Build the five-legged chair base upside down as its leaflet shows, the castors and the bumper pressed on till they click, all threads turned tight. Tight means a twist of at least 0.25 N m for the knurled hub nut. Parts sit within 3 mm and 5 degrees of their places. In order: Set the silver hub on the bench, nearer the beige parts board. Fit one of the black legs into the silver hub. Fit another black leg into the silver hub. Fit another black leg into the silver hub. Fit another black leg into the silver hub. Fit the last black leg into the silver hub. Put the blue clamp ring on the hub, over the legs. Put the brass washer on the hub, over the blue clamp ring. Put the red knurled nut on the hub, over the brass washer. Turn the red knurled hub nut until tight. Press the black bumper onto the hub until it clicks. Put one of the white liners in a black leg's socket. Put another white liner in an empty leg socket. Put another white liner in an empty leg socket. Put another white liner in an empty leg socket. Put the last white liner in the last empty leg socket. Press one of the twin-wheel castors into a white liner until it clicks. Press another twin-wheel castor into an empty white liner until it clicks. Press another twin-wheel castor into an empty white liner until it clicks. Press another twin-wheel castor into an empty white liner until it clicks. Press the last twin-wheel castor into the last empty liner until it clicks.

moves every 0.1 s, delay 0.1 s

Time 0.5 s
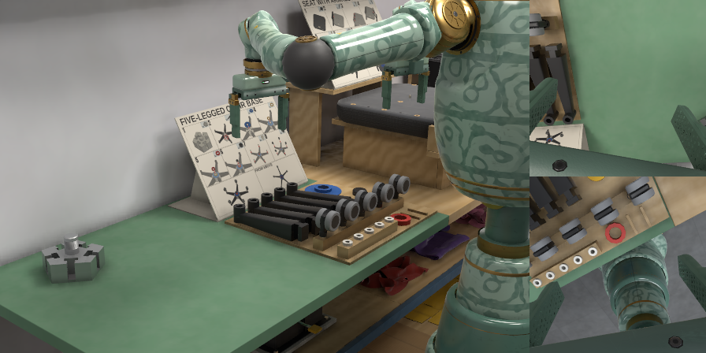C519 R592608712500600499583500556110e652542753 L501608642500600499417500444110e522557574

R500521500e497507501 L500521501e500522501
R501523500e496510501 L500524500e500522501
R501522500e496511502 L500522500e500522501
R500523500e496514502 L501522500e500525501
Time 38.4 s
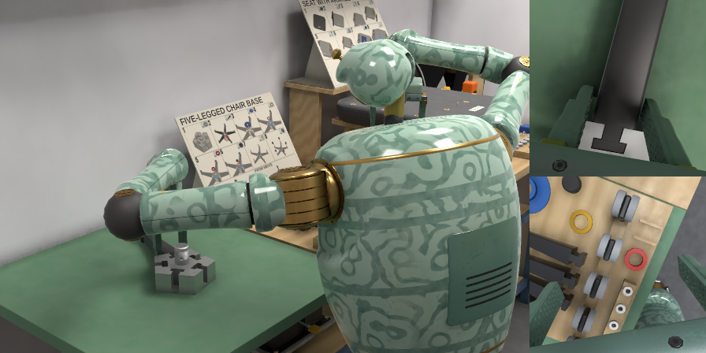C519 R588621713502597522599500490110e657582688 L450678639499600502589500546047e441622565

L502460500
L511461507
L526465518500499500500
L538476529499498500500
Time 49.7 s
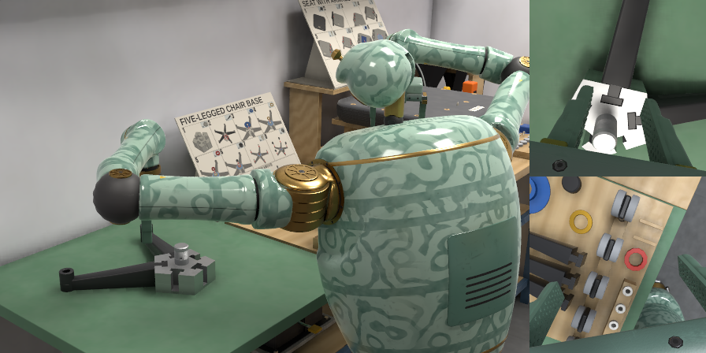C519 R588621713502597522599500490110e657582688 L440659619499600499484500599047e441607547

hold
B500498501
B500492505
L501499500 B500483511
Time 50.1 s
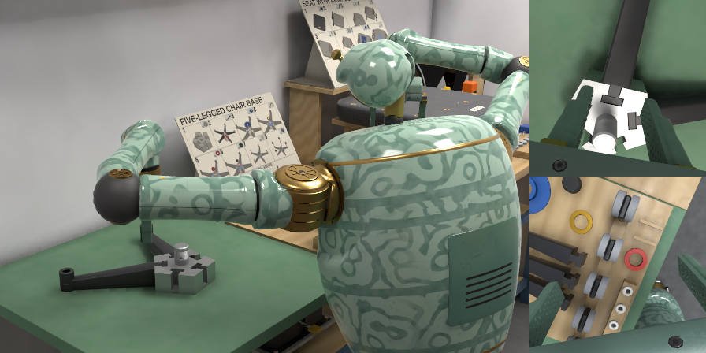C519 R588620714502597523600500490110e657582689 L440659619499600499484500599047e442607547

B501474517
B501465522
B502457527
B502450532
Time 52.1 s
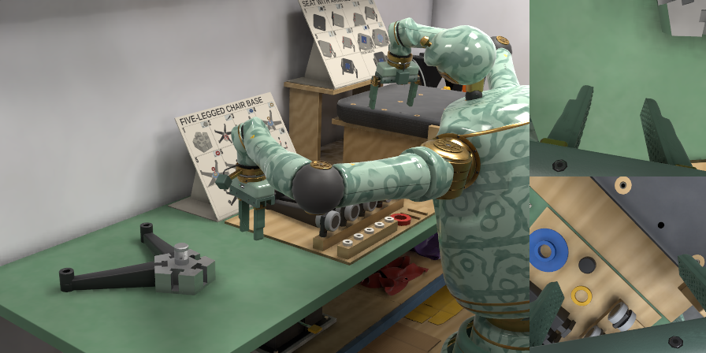C519 R594621770493597521595500531110e667582775 L497659624499600499445501584047e527607558

hold
hold
hold
hold
hold
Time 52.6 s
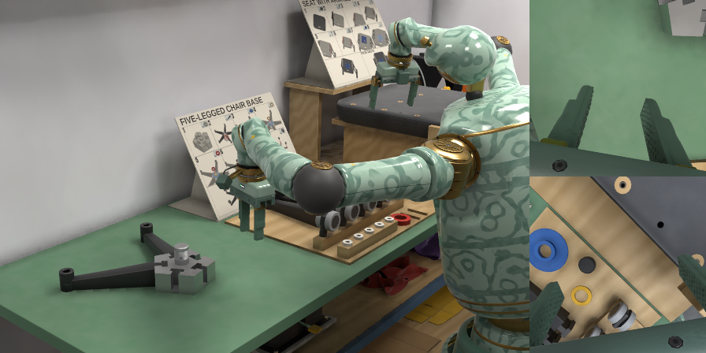C519 R594620770493597521595500531110e667582775 L497659624499600499445501584047e527607558

L507499511500506500500
L514499525500513500500
L522500539500519500500
L528500548500524500500
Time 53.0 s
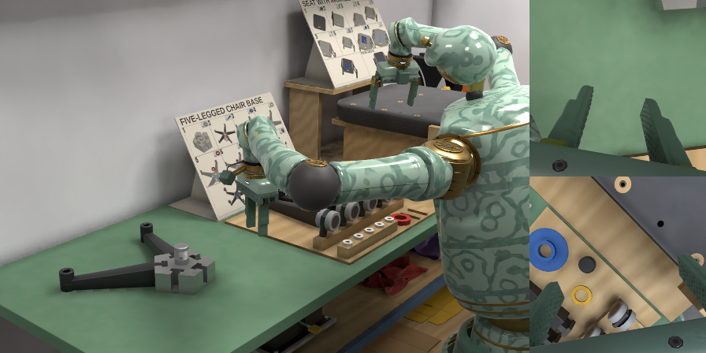C519 R594621770493597521595500531110e667582775 L502659633499600499460501592047e523607564

L531499553500527500500
L531499554500527500500
L531500554501527500500
L531499554501527500500
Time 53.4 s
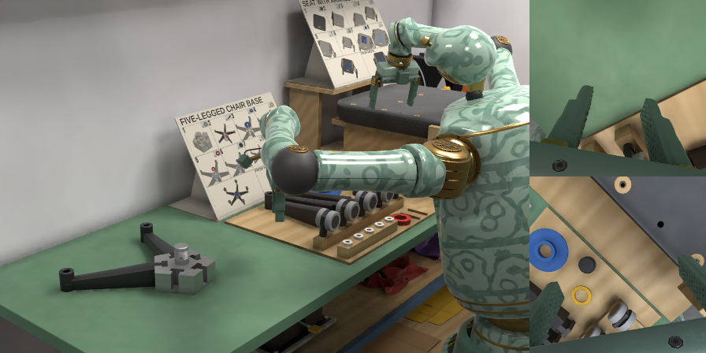C519 R594621770493597521595500531110e667582775 L515659656499600499499501600047e516606584

L531499554500527500500
L531499554500528499500
L531500555501528499500e501501557
L530501553501527500500
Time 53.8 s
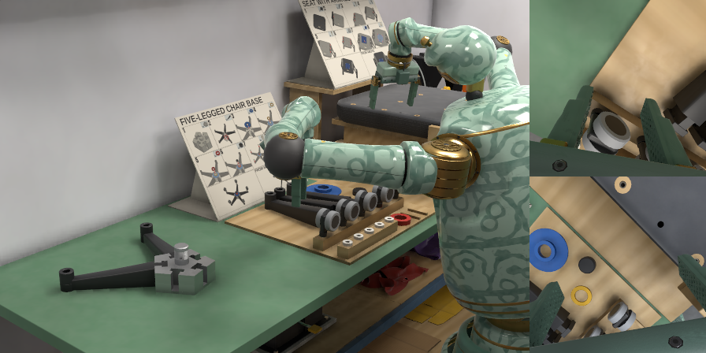C519 R594621770493597521595500531110e667582775 L528659679500600499539501592047e514606608

L528501549501525500500
L524502542501521500500
L517504531501516500500
L511506519501510500500
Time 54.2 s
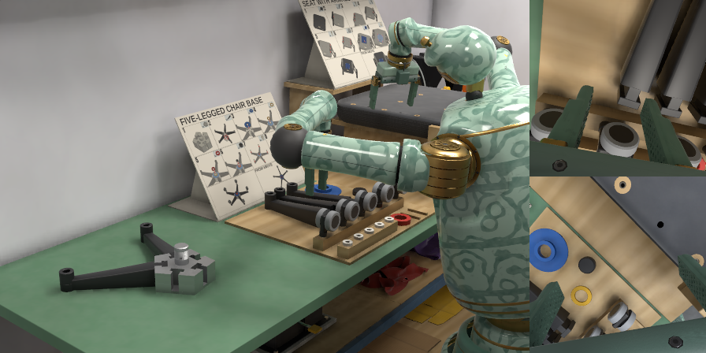C519 R594621770493597521595500531110e667582775 L539660697500600499566501575047e518608628

L504504509
L501501502501501500500
hold
L500499500
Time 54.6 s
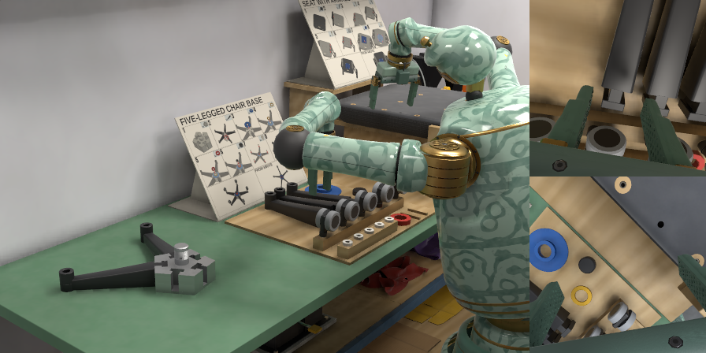C519 R594621770493597521595500531110e667582775 L540662700500600500569500572047e519610630

L500499500
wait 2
L500506500
L500514501500500501500
L500518501
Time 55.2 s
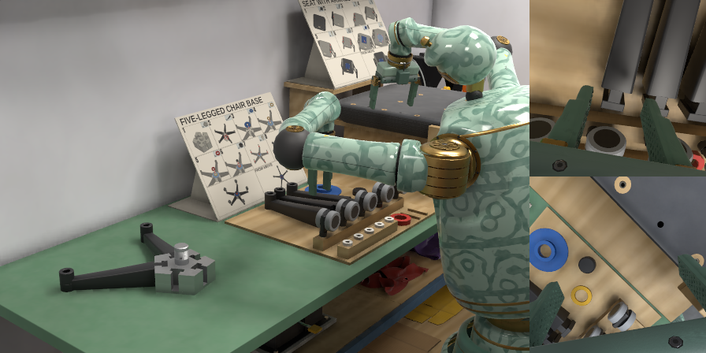C519 R594621770493597521595500531110e667582775 L540663700500600500569500572047e519612630

L500518500
L500518500
L500519500
L500519500
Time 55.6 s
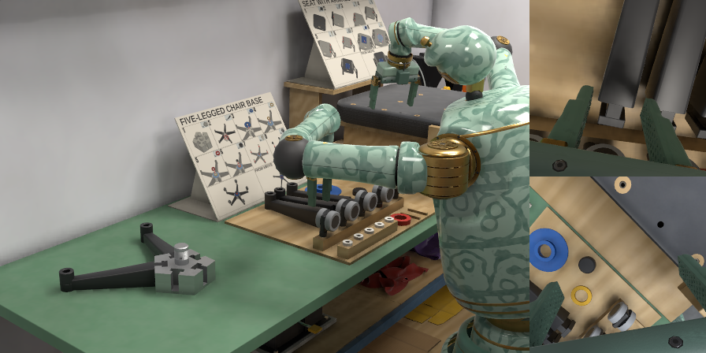C519 R594621770493597521595500531110e667582775 L540671700500600500569500572047e519618630

L500518499
L500513499
L501508499
L501503500
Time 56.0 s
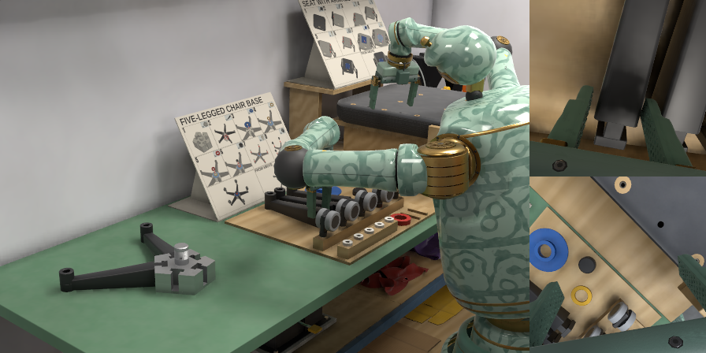C519 R594621770493597521595500531110e667582775 L540678700500600500569500572047e520622630

hold
hold
L500500500500501500460
L500500499500501500460
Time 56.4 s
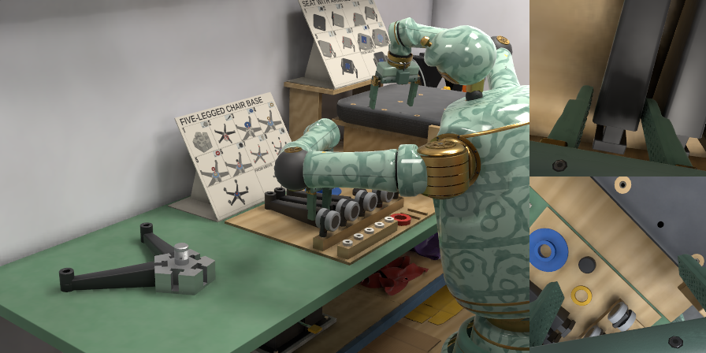C519 R594621770493597521595500531110e667582775 L540679700500600500569500572046e520622630

L500499499500500500461
hold
L500498500
L501488500
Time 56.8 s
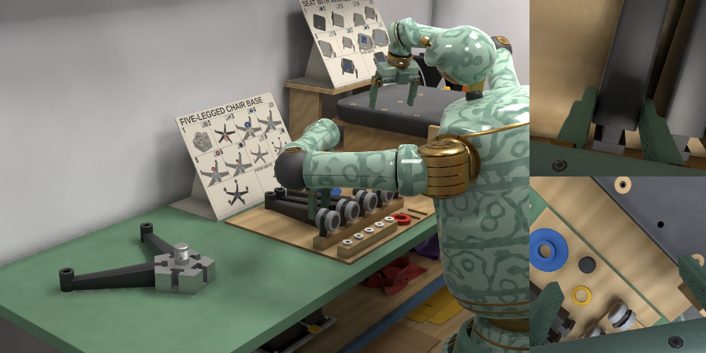C519 R594621770493597521595500531110e667582775 L540679700500600500569500572039e520622630

L500476499500498500500
L494470494500487500500
L487472487500474500500
L480480480501461500500
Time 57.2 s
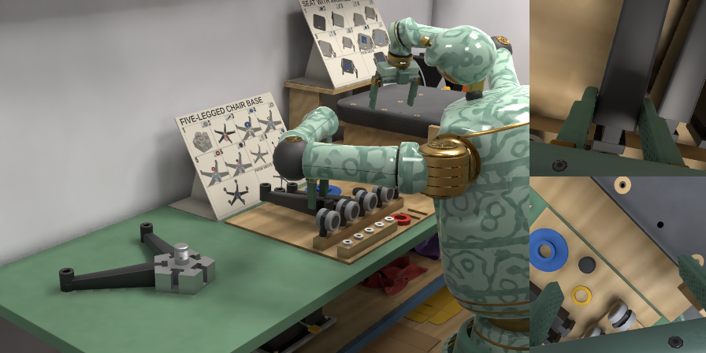C519 R594621770493597521595500531110e667582775 L537669697500600499554500584039e518613627

L475487476501452501500
L474492474500448500500
L473494474500447500500
L473496474500447500500
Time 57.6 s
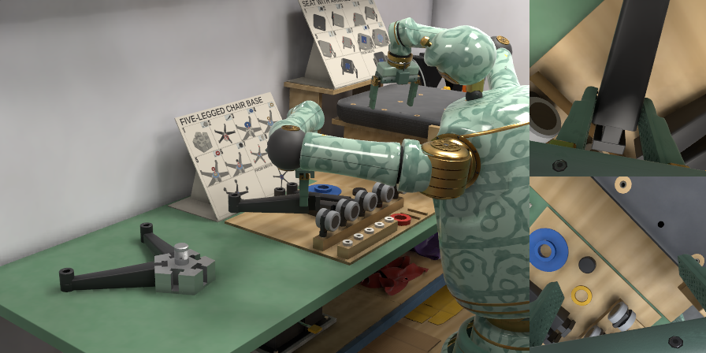C519 R594621770493597521595500531110e667582775 L526665687500600500482500598039e515605615

L473497474500447500500
L473497474500447500500
L473498474500447501500
L473499474499446501500
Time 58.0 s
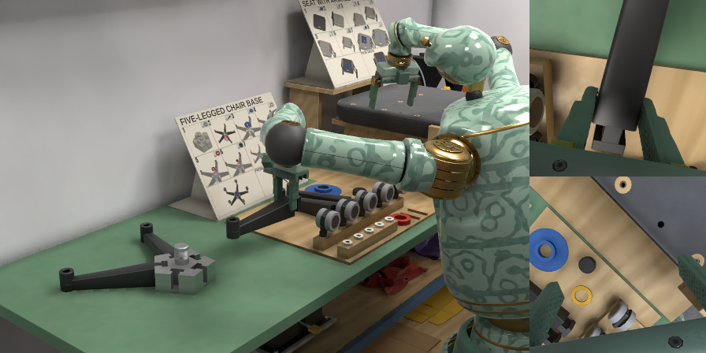C519 R594621770493597521595500531110e667582775 L514664676500600500417500556039e515600603

L473499475499447500500
L473498474500447500500
L473498474500447500500
L474498474500447500500
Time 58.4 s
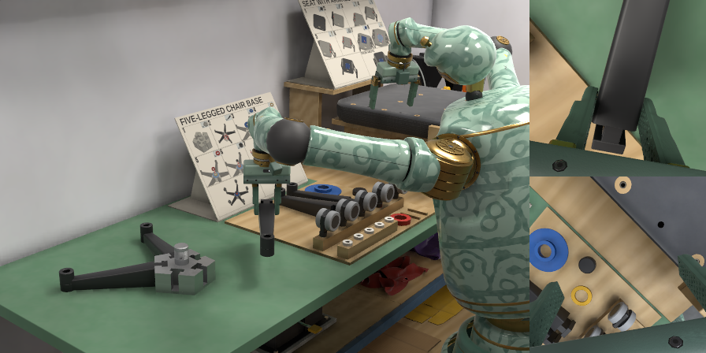C519 R594621770493597521595500531110e667582775 L503664665501600500402501479039e516596594

L473499474499447500500
L473499474499447500500e504490488
L474499474499447500500e504490490
L473498474500447500500e503494490
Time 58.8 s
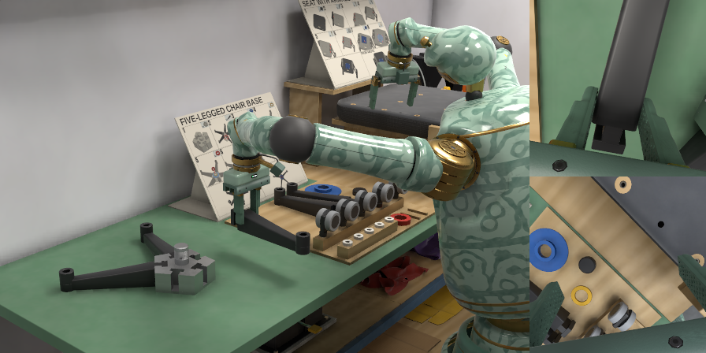C519 R594621770493597521595500531110e667582775 L491664654501600500447500415039e517593588

L474499475500448500500e502502488
L473500474500447499500e501508487
L474500474500448499500e500508490
L477501476499453499500e500509492
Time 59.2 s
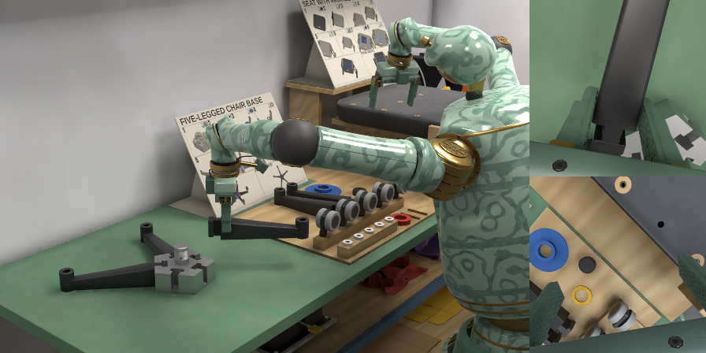C519 R594621770493597521595500531110e667582775 L479665643501600501523500403039e518595583

L480501480499459500500
L484503484500467500500
L488504488500476500500
L494503493500487500500
